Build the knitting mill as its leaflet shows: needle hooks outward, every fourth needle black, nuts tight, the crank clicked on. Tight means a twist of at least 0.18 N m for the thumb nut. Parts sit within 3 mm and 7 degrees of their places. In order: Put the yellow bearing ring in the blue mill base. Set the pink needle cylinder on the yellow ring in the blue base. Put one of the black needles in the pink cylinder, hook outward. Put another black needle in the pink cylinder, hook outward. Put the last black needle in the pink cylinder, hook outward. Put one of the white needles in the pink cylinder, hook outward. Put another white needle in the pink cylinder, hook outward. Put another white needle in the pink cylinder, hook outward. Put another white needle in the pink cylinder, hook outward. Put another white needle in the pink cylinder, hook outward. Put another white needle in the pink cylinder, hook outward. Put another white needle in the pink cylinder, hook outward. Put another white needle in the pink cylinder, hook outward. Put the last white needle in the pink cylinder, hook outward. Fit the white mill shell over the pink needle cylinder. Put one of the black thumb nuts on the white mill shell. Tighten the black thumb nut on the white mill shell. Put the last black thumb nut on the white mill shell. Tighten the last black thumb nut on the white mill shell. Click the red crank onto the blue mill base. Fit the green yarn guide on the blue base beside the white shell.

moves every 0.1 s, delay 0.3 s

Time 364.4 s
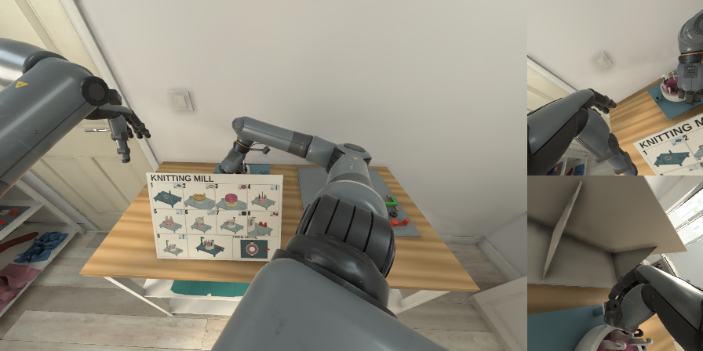C542 R472626379489599509437500423018t517528623i525563625m506563624r487540566e559573342 L418564351500600500514500401096t517513622i529394623m506393625r482393621e417546241 E442542

Rr500500497
hold
R500499500500505500500r500500497
R500499500500510500500
R500500500500512500500i499485495r500501497
R499500500500512500500t504525491i499483494m500488495
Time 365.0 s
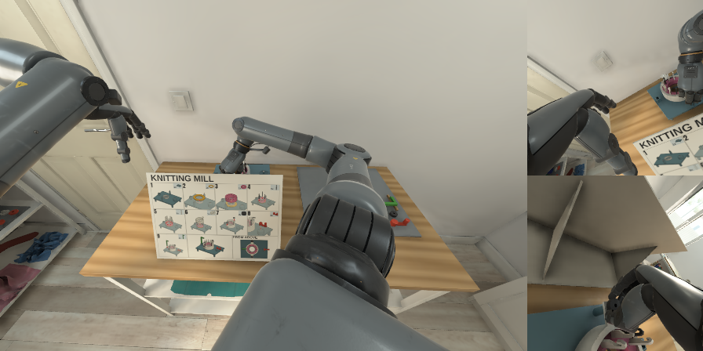C542 R472626379490599509433500426017t516529623i525563625m506563624r487540560e559573342 L418564351500600500514500401096t517513622i529394623m506393625r482393621e417546241 E442542

R499499500501512500500t504522493i499485495m500489496r500501498
R499499500501513500500r500501498
R499500500500513500500t504524491i499484494m500489495r500501499
R500500500500512500500t503523492i499485495r500501499
R500500500500512500500
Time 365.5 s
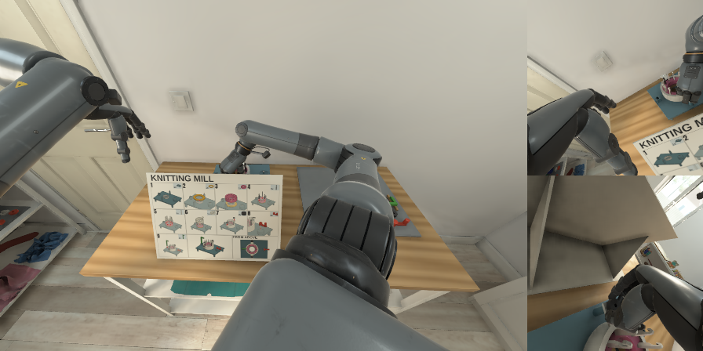C542 R471626378492599511419500442017t517529623i525562625m506562624r487542557e565571339 L418564351500600500514500401096t517513622i529394623m506393625r482393621e417546241 E442542

R500500500500512500500m500490496
R500500500500512500500
R500500500500513500500
R499500500500513500500
R499500500500511500500e507491497
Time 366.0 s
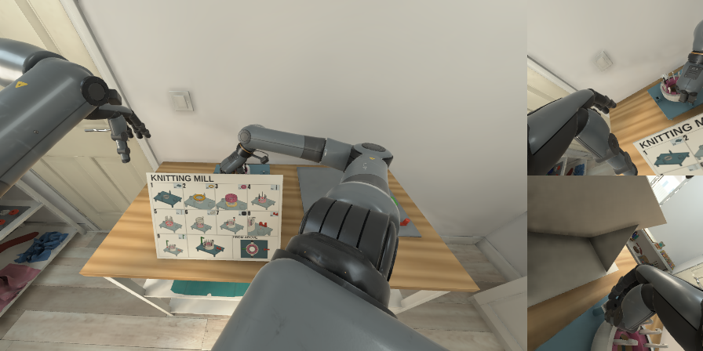C542 R471626378495599512408500462017t517529623i525562625m506562624r486543556e569569337 L418564351500600500514500401096t517513622i529394623m506393625r482393621e417546241 E442542

R500500500501507500500
hold
R500500500500500500500
hold
hold
